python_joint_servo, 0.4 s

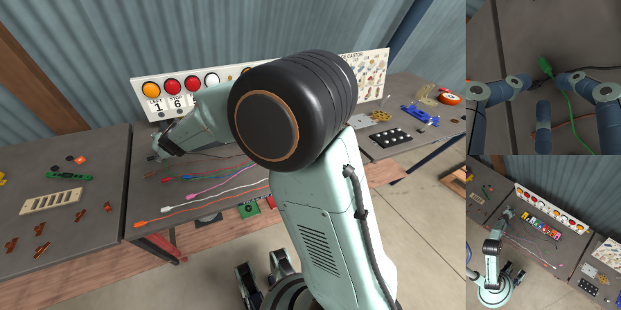R joints -28 22 103 67 -4 102, 573 313 79, 65 34 -68, -54 -42 -73, 30, tips 0 -23 146, 19 11 147, -20 12 147. Torso joints 160. Base. Head -18 50. Camera 55 186 567, 61 -20 -76, -31 -95 0
arm.servo_j([-0.495, 0.380, 1.793, 1.174, -0.073, 1.780])
arm.gripper.move(0.030)
arm.move_thumb(0.000, -0.023, 0.146)
arm.move_index(0.019, 0.011, 0.147)
arm.move_middle(-0.020, 0.012, 0.147)
torso.move(0.160)
base.move(0.000, 0.000, 0.000)
head.move(-0.319, 0.867)

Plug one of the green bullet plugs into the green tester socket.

arm.servo_j([-0.537, 0.465, 1.750, 1.069, -0.176, 2.086])
arm.move_index(0.020, 0.012, 0.147)
arm.move_middle(-0.021, 0.012, 0.147)
head.move(-0.317, 0.866)
